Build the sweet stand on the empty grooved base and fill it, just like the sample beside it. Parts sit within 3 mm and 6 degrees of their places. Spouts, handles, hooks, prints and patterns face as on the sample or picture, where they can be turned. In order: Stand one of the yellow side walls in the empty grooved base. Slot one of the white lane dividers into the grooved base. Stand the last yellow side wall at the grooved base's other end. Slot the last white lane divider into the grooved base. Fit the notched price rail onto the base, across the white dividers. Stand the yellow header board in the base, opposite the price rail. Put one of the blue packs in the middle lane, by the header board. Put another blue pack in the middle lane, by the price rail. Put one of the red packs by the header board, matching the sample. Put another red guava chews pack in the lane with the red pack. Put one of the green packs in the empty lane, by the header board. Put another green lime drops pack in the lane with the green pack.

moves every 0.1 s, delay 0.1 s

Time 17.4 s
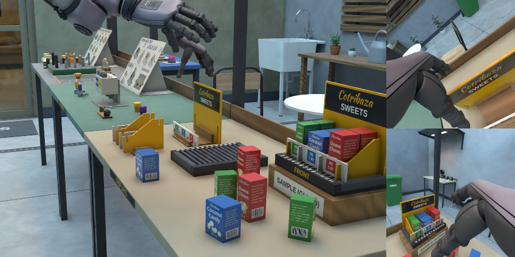C515 R500521527562575523569462439096t515488623i526605624m505606625r484606622l460602603e396460486 L503561671500600500407500463096t515512623i526395624m505394625r484394622l460398603e400496665

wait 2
Rr501490501l500498501
Rr504458494l505476507
Rr505436467l511447495
Rr504447447l512439467
Rr501476456l508460453
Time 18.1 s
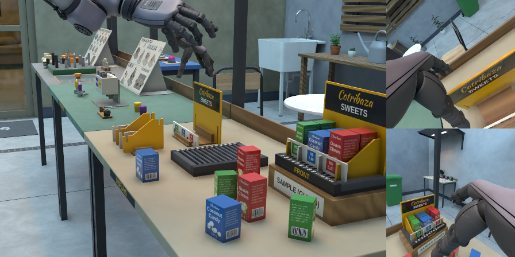C515 R500521527562575523569462439096t515488623i526605624m505606625r488565615l466577610e396460486 L503561671500600500407500462096t515512623i526395624m505394625r484394622l460398603e400496665

Rr500496477l502488464
Rr500499493l499501484
Rr500500495l500501494
R500501502499499500500t500503501i500497501m500496500 L500497503500498499500
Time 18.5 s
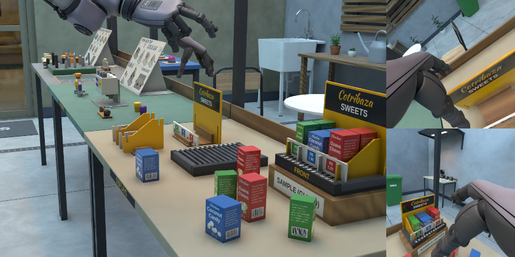C515 R500521527562575523569462439096t515488623i526605624m505606625r489539570l473538563e396460486 L503561671500600500407500462096t515512623i526395624m505394625r484394622l460398603e400496665

R499503505497496501500t500507501i499493501m500493500 L501491508500496498500
R498505510495493501500t500510501i499490501m500490500r500500499l500500499 L502483516500492497500
R498507514493489502500t500511501i499489500m500489500 L503476522500488495500
R497510518492487503500t500511500i499490500m500489500 L503470528500485494500
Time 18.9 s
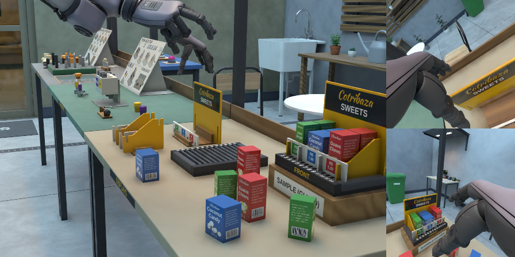C515 R499522529560576524573460444090t515494624i525598626m505600625r489540567l473538560e394463487 L504557674503600500410502457096t515512623i526395624m505394625r484394622l460398603e399497665

R497511519491485503500t500511500i499490500m500489500 L504467531499483493500
R497511520490485503500t500511500i499490500m500489500 L505466533500483493500
R497512520489484503500t500511500i499490500m500489500 L505465532500483493500
R496512521490484503500t500511500i499490500m500489500 L505466530500483493500
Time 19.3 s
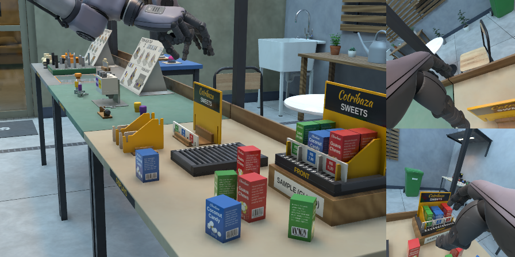C515 R498527537552582525584457466063t515508624i524585626m505586625r489540566l473538560e391469490 L506544686512599501423510437096t515512623i526395624m505394625r484394622l460398603e398497666

R497511521490485503500t500510500i499489500m500489500 L504469528500485493500
R497511521490485503500t500509500i499489500m500488500 L503475523500488495500
R497511522490484503500t500509500i499494500m500490500 L502482517500491497500
R497511521489484503500t500509500i499494500m500495500 L502490509500495498500
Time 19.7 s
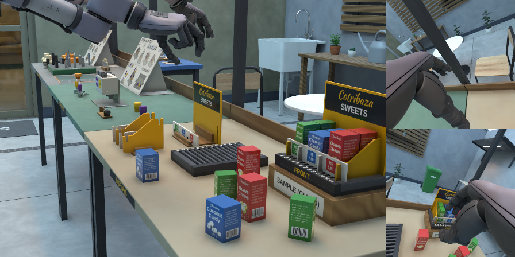C515 R496532545543588523590458491038t515520625i523572626m505572625r489540566l473538560e387479496 L508531698521598504440516422096t515512623i526395624m505394625r484394622l460398603e400496669

R496511521489484503500t500504500i500496500m500497500 L500497503500498499500
R496512521489484503500t500500499i500498500
R496512520489484503500t500508497i500494498m500494498r500500499l500500499
R497511520490484503500t500502500i500499500m500499500r500501500l500499500
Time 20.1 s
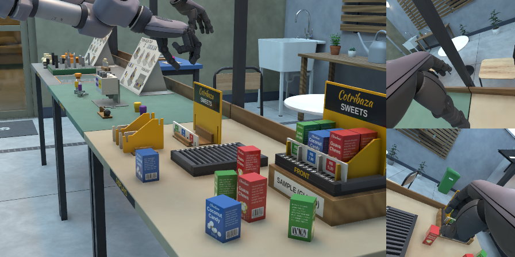C515 R495537554534592518591463518025t515526624i522566626m505566625r489540566l473538560e384490505 L508528701523597505444517419096t515512623i526395624m505394625r484394622l460398603e401495670

R496510519490485503500r500501500l500499500
R497508515492489502500r500500501l500500501
R498506511494492502500
R499504506497495501500
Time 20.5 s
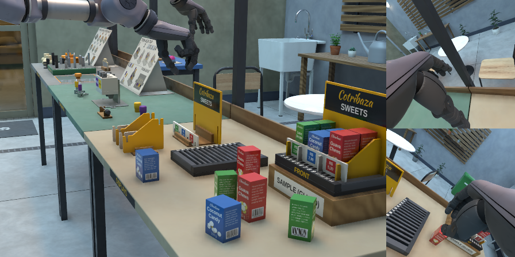C515 R493541562528595512586470541022t515529624i522565626m505565625r489541566l473537560e385496513 L508528701523597505444517419096t515512623i526395624m505394625r484394622l460398603e401495670

hold
hold
hold
hold
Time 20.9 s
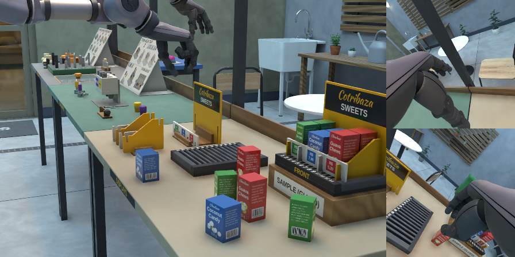C515 R493542563526596510585472545022t515528625i522566626m505565625r489540567l473538560e386497514 L508529701523597505444517419096t515512623i526395624m505394625r484394622l460398603e401495670

B500501505
B499504517
B498509534
B498513550
B497516562
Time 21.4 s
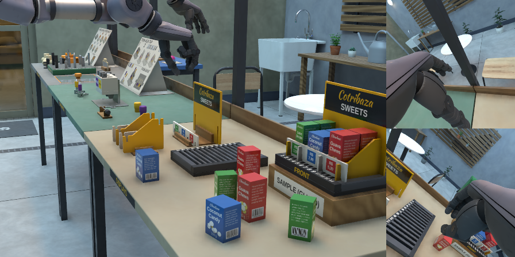C515 R494542571526596512582472549022t515528625i522566626m505565625r489540567l473538560e389497517 L503529708523597506448517417096t515512623i526395624m505394625r484394622l460398603e397495673

B497517569
L500500500 B496517570
B497516565
B497515558
